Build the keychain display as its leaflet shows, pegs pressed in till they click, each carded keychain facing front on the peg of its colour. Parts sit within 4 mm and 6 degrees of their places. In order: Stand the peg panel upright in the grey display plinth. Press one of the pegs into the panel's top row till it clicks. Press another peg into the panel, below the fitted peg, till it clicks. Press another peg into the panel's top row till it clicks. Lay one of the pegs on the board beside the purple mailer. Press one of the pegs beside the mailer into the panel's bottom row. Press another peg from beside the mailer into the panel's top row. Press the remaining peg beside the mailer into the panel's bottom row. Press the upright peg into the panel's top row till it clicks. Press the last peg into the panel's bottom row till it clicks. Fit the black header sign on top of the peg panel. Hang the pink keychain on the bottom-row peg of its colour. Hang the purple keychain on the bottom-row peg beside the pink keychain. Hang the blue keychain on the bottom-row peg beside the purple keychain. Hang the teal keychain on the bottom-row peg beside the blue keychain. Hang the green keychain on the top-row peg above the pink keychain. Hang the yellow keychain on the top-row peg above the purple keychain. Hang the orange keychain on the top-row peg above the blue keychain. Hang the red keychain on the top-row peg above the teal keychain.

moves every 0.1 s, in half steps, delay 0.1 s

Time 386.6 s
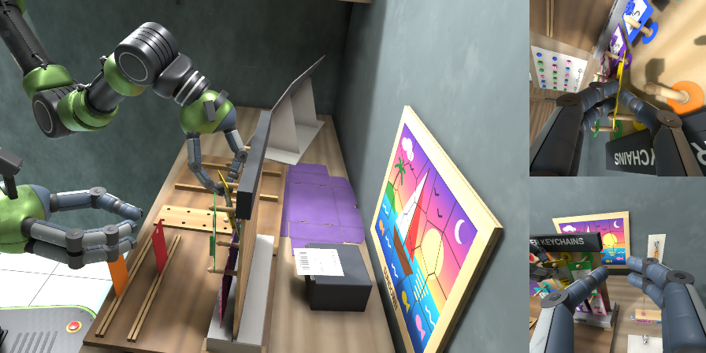C530 R464571341599508511511500401022t500480645i512519647m488519646e367617373 L488584389529586458593485533000t500508645i512493647m488493647e398585452

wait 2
L495498502t500497499i500503499m500503499
L493500501t500501500i500501500m500501500
L490500501t500502500i500498500m500498500
L491500504t500503500i500497500m500497500
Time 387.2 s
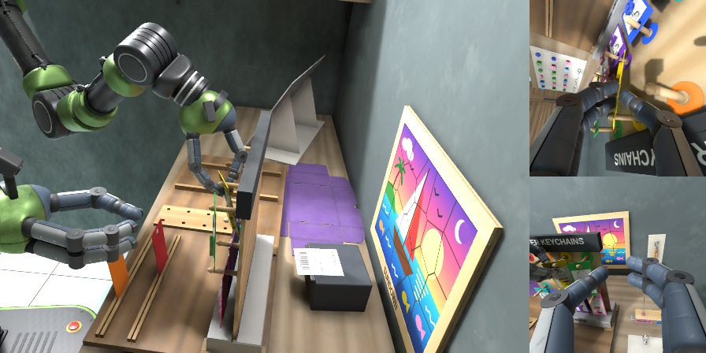C530 R464571342599508511511500401022t500480645i512519647m488519646e367617373 L488584389529586458593485534000t500509646i512493647m488493647e398585452

L493496510t500503500i500496500m500496500
L491492516t500507500i500492500m500493500
L489482524t500505500
L483470532t500504500
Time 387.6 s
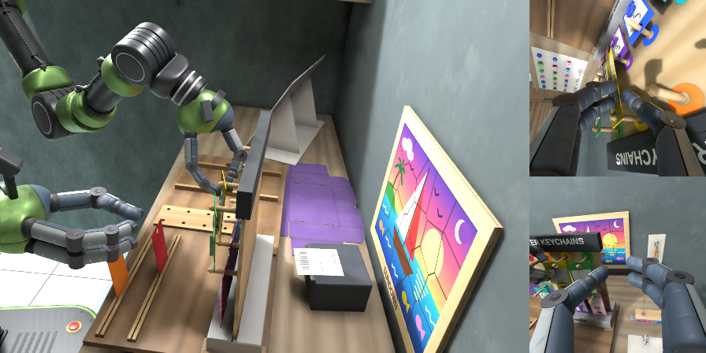C530 R464571342599508511511500401022t500480645i512519647m488519646e367617373 L487584390529586458593484534007t500513646i512489647m488489647e397586452

L468450542i500498500
L446444546500504500500
L410472531500514500500
L381520511499526502500
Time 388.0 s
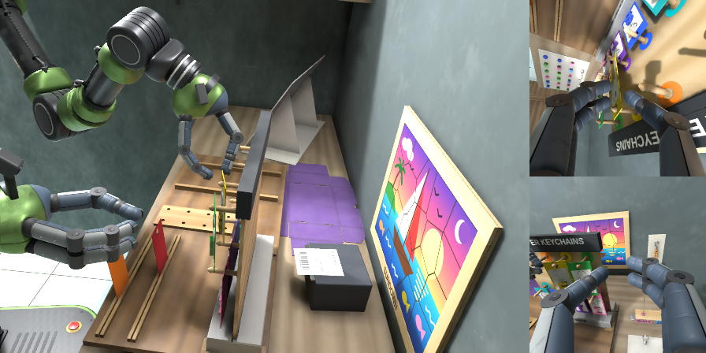C530 R464571342599508511511500401022t500480645i512519647m488519646e367617373 L483578395529586458593484533015t500517646i512484647m488485647e397587454

L365570493499536502500
L365600484499542502500
L371618483499544502500
L377628484501544503500
